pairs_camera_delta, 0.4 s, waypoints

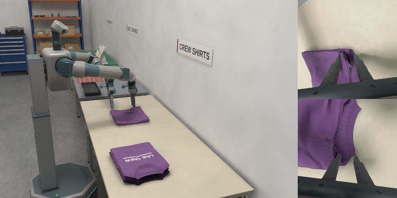R -144 56 2581, 5 94 35, -28 -32 91, 40. L -331 70 2513, 13 98 -16, -25 19 95, 42. Base. Camera 1750, 1 -94 -33

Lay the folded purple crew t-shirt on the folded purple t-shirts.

R: position x=+15 y=-25 z=-16 rotation rx=-0.1 ry=-2.2 rz=-0.8 grip=+26 | L: position x=+0 y=-17 z=-12 rotation rx=+14.0 ry=-3.2 rz=+3.7 grip=+22 | base forward=+0 left=+0 turn_left=+0.0
